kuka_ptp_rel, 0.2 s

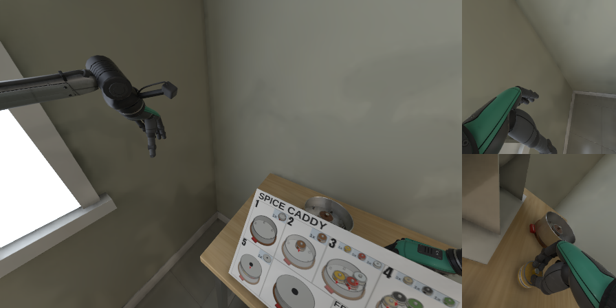R joints 95 118 -126 95 132 -43 -85, 238 -542 916, 4 1 -100, 84 54 4, 13, tips 15 32 125, 24 60 126, 6 61 125, -10 40 66, -22 39 59. L joints 114 45 -99 97 77 -73 55, 553 151 1237, 0 0 -100, -100 0 0, 96, tips 15 12 123, 21 -106 124, 4 -106 125, -13 -107 122, -28 -104 102. Torso joints 382. Base. Camera 97 -13 1463, 84 -13 -52, -15 -99 0

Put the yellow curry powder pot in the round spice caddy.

R: GRIP(0.0)
R: SET_thumb({thumb_x 0.0, thumb_y 2.5, thumb_z 0.2})
R: SET_index({index_x 0.1, index_y -3.3, index_z 0.1})
R: SET_middle({middle_x 0.0, middle_y -2.9, middle_z 0.1})
L: PTP_REL {A1 -0.01, A2 -0.02, A3 -0.01, A4 -0.05, A5 0.01, A6 0.02, A7 -0.03}
